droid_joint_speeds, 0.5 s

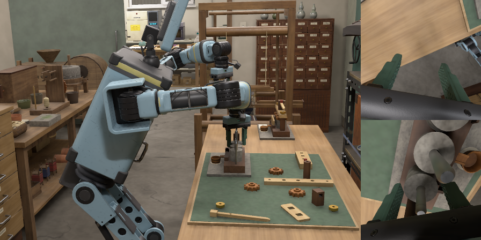R joints 123 4 -103 88 -83 78 -31, 465 47 93, 0 0 -100, -92 -39 0, 61. L joints 147 67 -100 114 107 -101 1, 428 347 262, 0 0 -100, -72 -69 0, 62. Torso joints 400. Base. Camera 254 -1863 671, -1 97 -24, 100 1 -3

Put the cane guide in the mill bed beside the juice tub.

[0.08, 0.01, 0.02, 0.01, 0.08, 0.03, -0.01, 0.44, 0.00, 0.00, 0.00, 0.00, 0.00, 0.00, 0.00, 0.44, 0.001, 0.000, 0.000, 0.000]
